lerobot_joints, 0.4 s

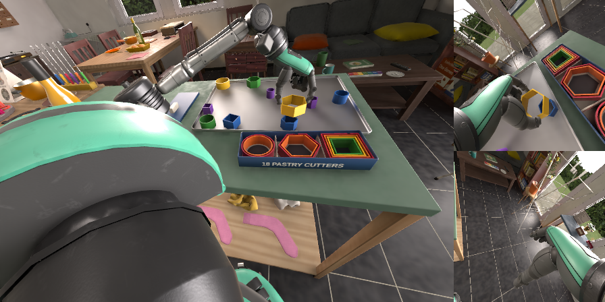R joints 133 57 -70 96 -90 107 -141, 461 -259 366, -1 0 -100, 100 0 -1, 96, tips 15 -12 123, 21 106 124, 4 106 125, -13 107 122, -28 104 102. L joints 53 78 -26 101 101 -76 -25, 498 356 93, -1 -1 -100, -73 68 0, 42, tips 15 -8 125, 15 -85 125, 6 -45 62, -10 -42 56, -22 -41 51. Torso joints 208. Base. Head 57 40. Camera 118 71 354, 30 64 -70, 83 -54 -14
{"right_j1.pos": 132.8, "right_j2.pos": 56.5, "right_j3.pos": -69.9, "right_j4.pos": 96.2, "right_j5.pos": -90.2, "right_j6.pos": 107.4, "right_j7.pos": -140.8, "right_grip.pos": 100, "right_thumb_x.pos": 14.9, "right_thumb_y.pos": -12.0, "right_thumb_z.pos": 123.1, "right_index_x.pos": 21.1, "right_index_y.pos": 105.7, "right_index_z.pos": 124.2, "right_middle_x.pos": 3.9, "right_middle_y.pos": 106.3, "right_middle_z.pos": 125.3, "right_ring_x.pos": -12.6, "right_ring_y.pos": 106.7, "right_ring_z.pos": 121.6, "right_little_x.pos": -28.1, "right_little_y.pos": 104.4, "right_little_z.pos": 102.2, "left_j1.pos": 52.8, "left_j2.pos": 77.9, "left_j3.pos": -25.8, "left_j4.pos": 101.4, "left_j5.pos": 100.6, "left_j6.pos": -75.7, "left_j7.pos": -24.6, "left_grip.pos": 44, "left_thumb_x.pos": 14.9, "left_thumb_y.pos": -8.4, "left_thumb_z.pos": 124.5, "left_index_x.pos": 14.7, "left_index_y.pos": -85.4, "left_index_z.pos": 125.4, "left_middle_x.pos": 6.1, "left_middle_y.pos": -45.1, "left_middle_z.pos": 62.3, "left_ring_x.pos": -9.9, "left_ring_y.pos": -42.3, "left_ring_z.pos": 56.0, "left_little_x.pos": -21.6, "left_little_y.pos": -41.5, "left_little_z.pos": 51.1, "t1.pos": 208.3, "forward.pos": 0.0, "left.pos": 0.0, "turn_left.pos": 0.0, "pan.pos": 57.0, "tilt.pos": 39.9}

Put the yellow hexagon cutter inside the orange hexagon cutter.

{"right_j1.pos": 132.8, "right_j2.pos": 56.5, "right_j3.pos": -69.9, "right_j4.pos": 96.2, "right_j5.pos": -90.2, "right_j6.pos": 107.4, "right_j7.pos": -140.8, "right_grip.pos": 100, "right_thumb_x.pos": 14.9, "right_thumb_y.pos": -12.0, "right_thumb_z.pos": 123.1, "right_index_x.pos": 21.1, "right_index_y.pos": 105.6, "right_index_z.pos": 124.3, "right_middle_x.pos": 3.9, "right_middle_y.pos": 106.3, "right_middle_z.pos": 125.3, "right_ring_x.pos": -12.6, "right_ring_y.pos": 106.7, "right_ring_z.pos": 121.6, "right_little_x.pos": -28.2, "right_little_y.pos": 104.3, "right_little_z.pos": 102.2, "left_j1.pos": 50.9, "left_j2.pos": 77.9, "left_j3.pos": -24.2, "left_j4.pos": 107.4, "left_j5.pos": 109.1, "left_j6.pos": -79.6, "left_j7.pos": -34.9, "left_grip.pos": 28, "left_thumb_x.pos": 16.1, "left_thumb_y.pos": -17.3, "left_thumb_z.pos": 124.3, "left_index_x.pos": 15.8, "left_index_y.pos": -77.3, "left_index_z.pos": 125.3, "left_middle_x.pos": 6.1, "left_middle_y.pos": -45.1, "left_middle_z.pos": 62.2, "left_ring_x.pos": -10.0, "left_ring_y.pos": -42.5, "left_ring_z.pos": 55.6, "left_little_x.pos": -20.9, "left_little_y.pos": -40.6, "left_little_z.pos": 51.9, "t1.pos": 208.3, "forward.pos": 0.1, "left.pos": 0.1, "turn_left.pos": 0.0, "pan.pos": 56.9, "tilt.pos": 39.8}
